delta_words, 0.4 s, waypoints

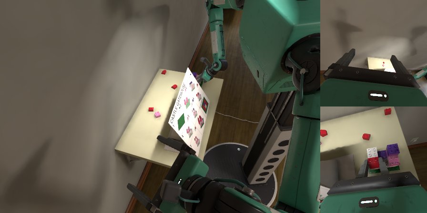R 164 979 1078, -61 75 24, 37 0 93, 31. L -61 429 213, -70 34 63, 55 -30 78, 110. Base. Camera 1065, -6 75 66, 100 8 0

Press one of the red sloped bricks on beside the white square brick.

R down 13 near 1 tipaway 0 close 11 L near 1 B500500500
